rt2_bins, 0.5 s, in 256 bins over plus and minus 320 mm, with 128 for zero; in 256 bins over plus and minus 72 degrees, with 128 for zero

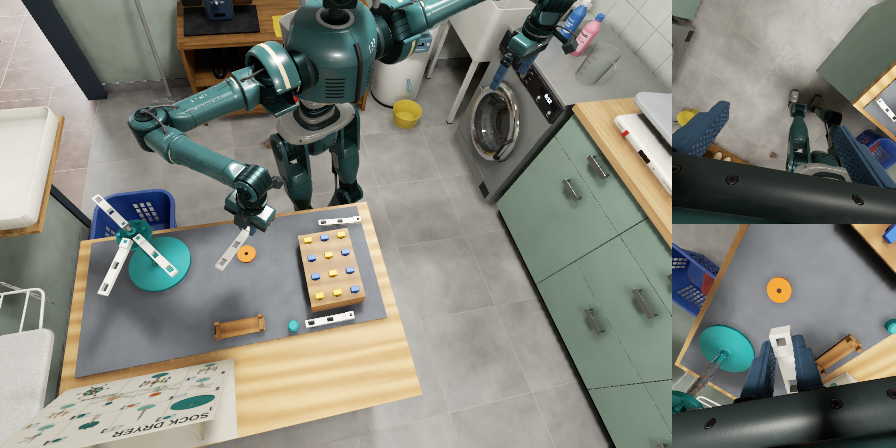R 307 -463 245, -13 -15 -98, 88 45 -18, 20. L 414 302 463, 0 0 -100, 0 -100 0, 110. Base. Camera 760 -591 1070, -35 34 -87, 59 80 7

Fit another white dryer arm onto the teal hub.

0 102 78 143 132 122 99 255 128 128 128 128 128 128 0 128 128 128
